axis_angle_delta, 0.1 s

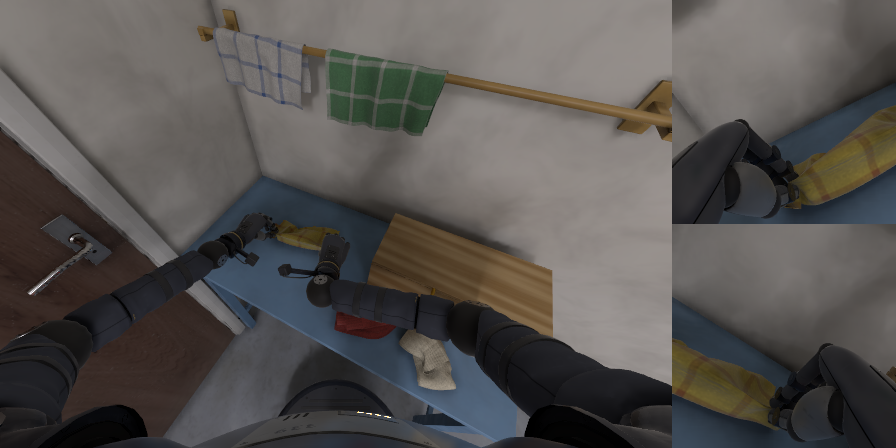R 555 21 52, 53 2 -85, 82 -28 50, 0, tips 15 36 126, 20 49 125, 4 48 125, -13 47 122, -27 49 110. L 617 204 50, 40 -34 -85, -82 28 -50, 0, tips 15 -37 125, 21 -49 125, 4 -49 126, -13 -47 122, -28 -49 109. Base. Head 0 52. Camera 125 0 720, 61 0 -79, 0 -100 0

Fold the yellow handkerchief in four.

right position: -1.2 0.4 -0.9; rotation: 0.00 -1.00 0.01 1.0; thumb: 0.2 2.0 -0.7; index: -0.1 -1.0 -0.4; middle: 0.0 -0.3 -0.2; ring: 0.0 0.0 0.0; little: 0.0 0.0 0.0
left position: -1.2 0.4 -0.8; rotation: -0.47 -0.88 -0.02 0.9; thumb: 0.2 -2.1 -0.8; index: -0.2 1.1 -0.5; middle: 0.0 0.7 -0.4; ring: 0.0 -0.1 0.0; little: 0.0 -0.1 0.0
base: 0.0 0.0 0.0
